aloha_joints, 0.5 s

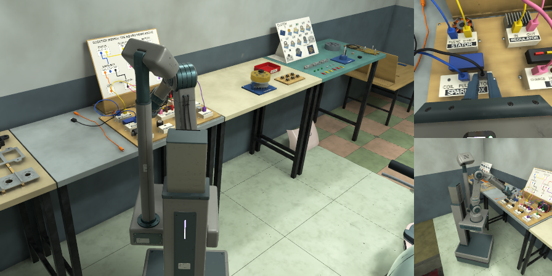R joints -38 4 -13 127 48 15 -59, 488 242 901, 49 42 -77, 66 -75 1, 17. Torso joints 346. Base. Camera -1247 -33 1808, 86 -2 -50, 0 -100 4
[-0.655, 0.068, -0.228, 2.217, 0.833, 0.263, -1.037, 0.15, 0.346, 0.000, 0.000, 0.000]

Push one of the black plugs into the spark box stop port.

[-0.663, 0.067, -0.236, 2.210, 0.793, 0.272, -0.997, 0.24, 0.346, 0.000, 0.000, 0.000]
